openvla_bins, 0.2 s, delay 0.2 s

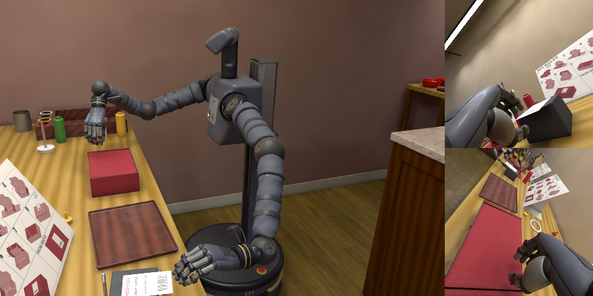R -501 -31 1546, -2 93 37, 1 37 -93, 25, tips 15 27 125, 21 67 125, 4 67 125, -13 67 121, -27 70 109. L -95 308 891, -79 60 -15, 39 67 63, 29, tips 15 -25 124, 21 -69 125, 4 -69 125, -12 -69 122, -28 -71 109. Base. Camera 1480, 2 -93 -37

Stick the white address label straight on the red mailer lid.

128 128 128 128 128 128 67 128 128 128 128 128 128 128 128 128 128 128 128 128 128 128 114 129 126 129 126 128 63 128 124 127 128 130 127 128 130 127 128 130 128 128 130 128 128 128 128
